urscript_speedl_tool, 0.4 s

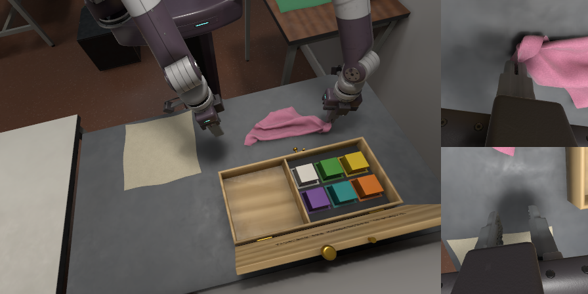R -68 545 356, 20 98 4, 20 0 -98, 35. L 309 656 434, 0 100 0, -99 0 13, 2. Base. Camera 1475, -9 88 46, 99 10 0

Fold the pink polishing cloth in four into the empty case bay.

speedl(in_tool([0.000, 0.000, 0.000, 0.00, 0.00, 0.00]), a=5) # right
rq_move(160) # right
speedl(in_tool([0.014, -0.003, 0.016, -0.01, -0.04, 0.03]), a=5) # left
rq_move(173) # left
set_base([0.000, 0.000, 0.000])
